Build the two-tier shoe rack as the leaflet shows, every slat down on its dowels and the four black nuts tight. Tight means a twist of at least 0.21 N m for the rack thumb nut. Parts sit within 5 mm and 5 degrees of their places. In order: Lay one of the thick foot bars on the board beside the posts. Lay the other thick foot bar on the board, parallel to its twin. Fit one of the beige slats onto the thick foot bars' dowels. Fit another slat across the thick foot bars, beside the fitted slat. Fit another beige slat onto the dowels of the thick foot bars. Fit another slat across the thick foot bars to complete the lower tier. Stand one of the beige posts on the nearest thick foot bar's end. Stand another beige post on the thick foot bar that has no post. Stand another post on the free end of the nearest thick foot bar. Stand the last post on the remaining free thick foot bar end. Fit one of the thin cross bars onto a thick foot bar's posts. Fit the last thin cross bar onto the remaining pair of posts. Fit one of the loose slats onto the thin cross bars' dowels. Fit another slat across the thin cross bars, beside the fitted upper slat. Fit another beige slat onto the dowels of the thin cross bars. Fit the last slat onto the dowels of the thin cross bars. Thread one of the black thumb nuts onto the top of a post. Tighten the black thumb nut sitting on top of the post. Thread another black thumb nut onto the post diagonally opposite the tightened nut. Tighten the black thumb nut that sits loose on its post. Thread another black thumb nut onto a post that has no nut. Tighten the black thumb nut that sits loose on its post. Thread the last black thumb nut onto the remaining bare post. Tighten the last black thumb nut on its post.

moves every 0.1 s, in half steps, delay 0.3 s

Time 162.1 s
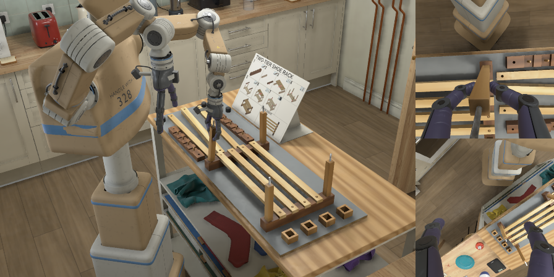C532 R466653541500600500521500598126t500426646i500574647e431584499 L495742656490599494454501589014t500513644i500482646e493644704

hold
hold
hold
hold
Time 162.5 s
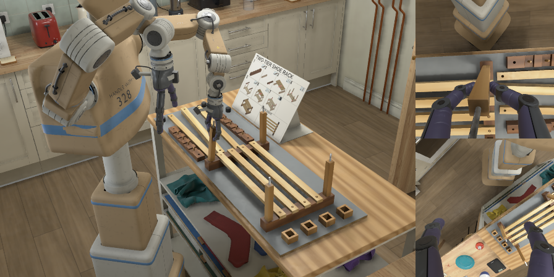C532 R466653541500600500521500598126t500426646i500574647e431584499 L495742656490599494454500589014t500513644i500482646e493644704

hold
L497490501
L497482501
L498474499
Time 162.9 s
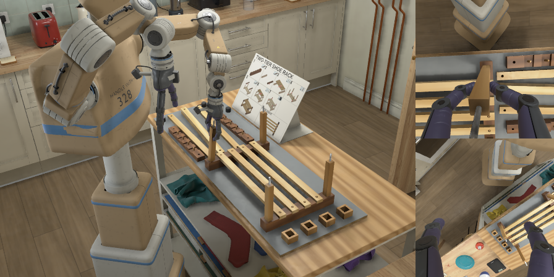C532 R467653541500600500521500598126t500426646i500574647e431584499 L495742656489599494454500589014t500513644i500482646e493644704

L498472499
L497476503496500505500
L500480504495500506500
L501488503496502505500
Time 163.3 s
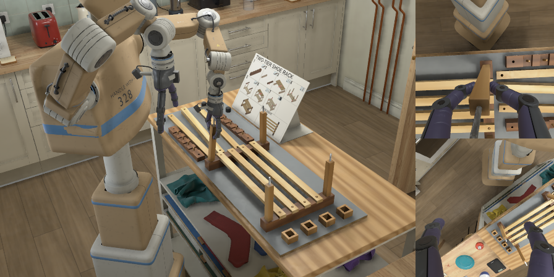C532 R467653541500600500521500598126t500426646i500574647e431584499 L495740656490599494454501589014t500513644i500482646e493643705

L499494502
hold
hold
hold
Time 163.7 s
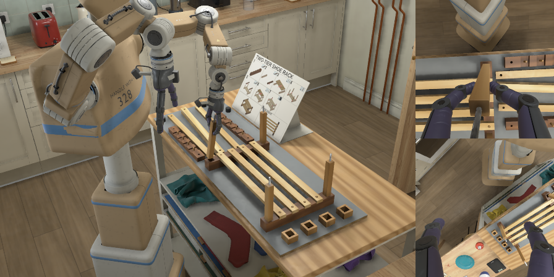C532 R467653541500600500521500598126t500426646i500574647e431584499 L495736657487599491454502589014t500513644i500482646e491641707

hold
hold
L496498498
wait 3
L490496498501498492500
L481494498504498482500
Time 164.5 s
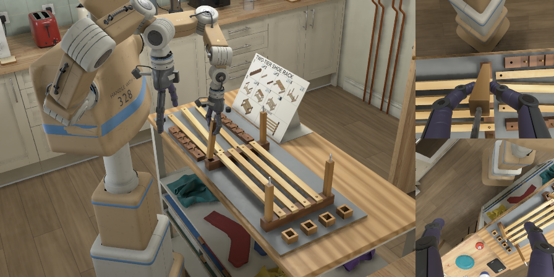C532 R467653541500600500521500598126t500426646i500574647e431584499 L495736657486599491455502589014t500513644i500482646e491641707

L477494498503498477500
L479494497503498479500
L486496498501498487500
hold
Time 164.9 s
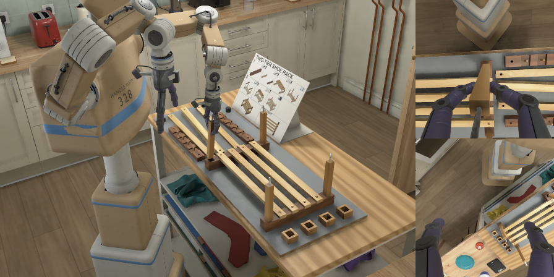C532 R467653541500600500521500598126t500426646i500574647e431584499 L493736657494600493454504589014t500513644i500482646e491641708

L498498499
hold
hold
L498500499501500498500
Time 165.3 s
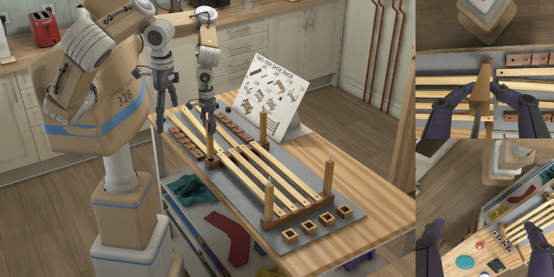C532 R467653541500600500521500598126t500426646i500574647e431584499 L492736656502600493454507588014t500513644i500482646e491641708

L498506499
L498508499
L498508499
L498508499
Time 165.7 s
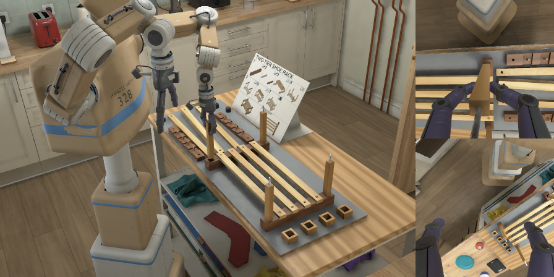C532 R467653541500600500521500598126t500426646i500574647e431584499 L492736656502600493454507588014t500513644i500482646e491642708

L497508501
L496506500
L496506498
L496506498
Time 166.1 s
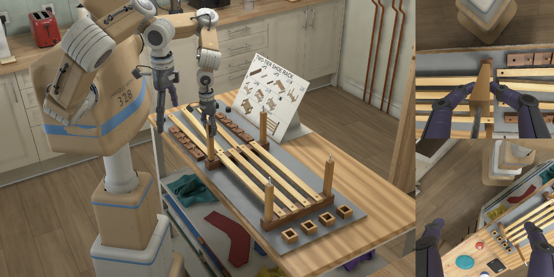C532 R467653541500600500521500598126t500426646i500574647e431584499 L492739656502600494454507588014t500513644i500482646e491643707

L498506499
L498506499
L498506499
L498506499
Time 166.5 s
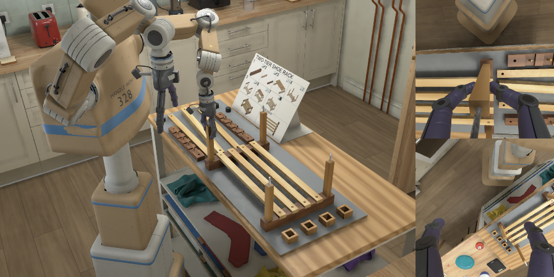C532 R467653541500600500521500598126t500426646i500574647e431584499 L492741656502600494454507588014t500513644i500482646e491645707

L496508498
L496508498
L496508500
L497508501
